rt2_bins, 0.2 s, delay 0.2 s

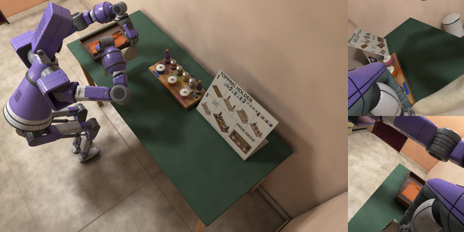R 394 -55 185, 1 1 -100, 0 100 1, 0, tips 14 38 124, 17 52 126, 7 45 63, -10 43 55. L 599 -60 182, 0 -1 -100, 0 100 -1, 0, tips 15 -38 125, 17 -52 126, 7 -45 63, -10 -43 56. Base. Camera 54 -1223 1367, 31 42 -85, 79 -61 -1

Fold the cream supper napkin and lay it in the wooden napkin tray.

0 128 128 128 128 128 128 255 128 128 128 128 128 128 128 128 128 128 128 128 128 128 128 128 128 128 255 128 128 128 128 128 128 128 128 128 128 128 128 131 153 128
